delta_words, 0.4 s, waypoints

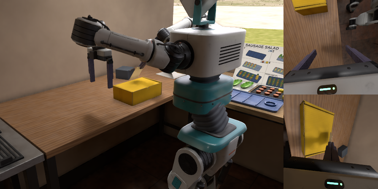R -1 358 1418, -46 76 45, -55 -64 53, 0. L -197 363 1121, 0 100 0, 73 0 -69, 128. Base. Camera 550, 0 36 93, 100 0 0

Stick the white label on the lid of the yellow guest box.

R right 13 down 38 near 11 tipaway 0 close 1 L right 0 open 1 B500500500
